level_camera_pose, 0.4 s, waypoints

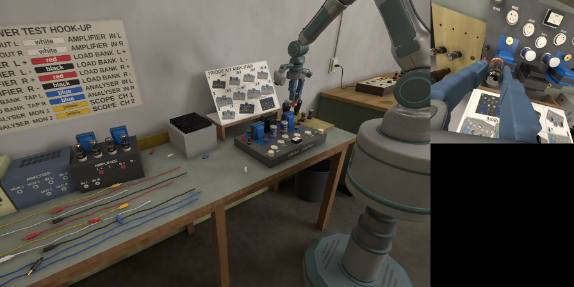R 396 379 1142, 0 100 1, -86 1 -50, 26. Base. Camera 589, -3 49 87, 100 7 0
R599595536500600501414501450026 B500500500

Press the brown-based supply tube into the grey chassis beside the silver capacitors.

R584600508500600500414500448000
